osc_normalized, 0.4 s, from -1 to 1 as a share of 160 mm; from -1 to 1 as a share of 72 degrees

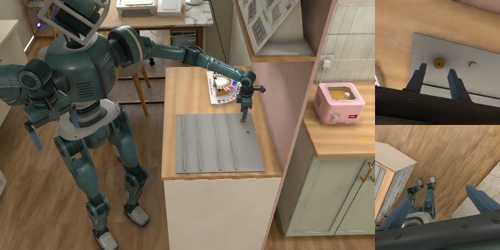R 376 -300 506, 0 0 -100, 0 -100 0, 110. L 440 589 62, 0 0 -100, 71 -71 0, 44. Base. Camera 1137 -554 1191, -51 53 -68, 73 69 -1

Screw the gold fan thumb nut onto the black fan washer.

[0.000, 0.000, 0.000, 0.000, 0.000, 0.000, -1.00, 0.016, -0.008, -0.045, 0.000, 0.000, 0.000, 0.20, 0.000, 0.000, 0.000]
